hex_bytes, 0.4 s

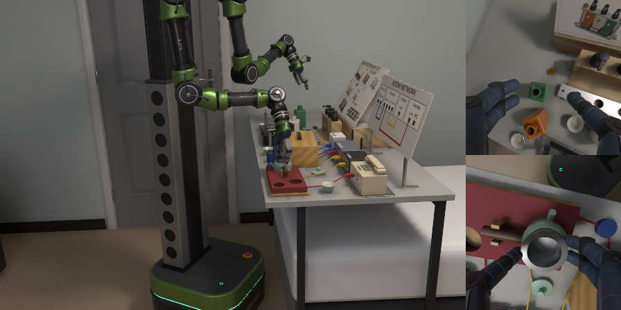R 173 568 1693, -1 100 0, -31 -1 95, 52, tips 0 -35 145, 12 34 146, -12 35 146. L 357 397 2389, 35 88 30, 27 22 -94, 62, tips 0 40 145, 12 -39 147, -12 -39 147. Base. Camera 654, -1 31 95, 100 4 0

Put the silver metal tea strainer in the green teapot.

8047F981080080080087F80076681180088D80F80088D80E80080080080080080081D800800800800800800800800800800800800
